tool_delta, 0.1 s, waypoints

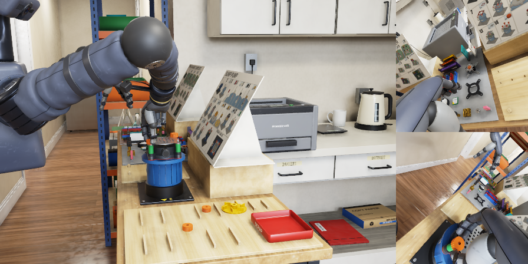R -145 252 1143, -2 100 3, -37 -4 93, 30, tips 15 25 124, 23 70 125, 7 69 126, -10 40 66, -21 39 59. L -321 206 1515, 0 100 0, -85 0 -53, 96, tips 15 12 123, 21 -106 124, 4 -106 125, -13 -107 122, -28 -104 102. Base. Camera 446, 0 20 98, 100 1 0

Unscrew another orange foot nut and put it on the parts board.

R500500500499498531501t500500500i501499500m500500500r500500498l500500500 L500500501 B500500500
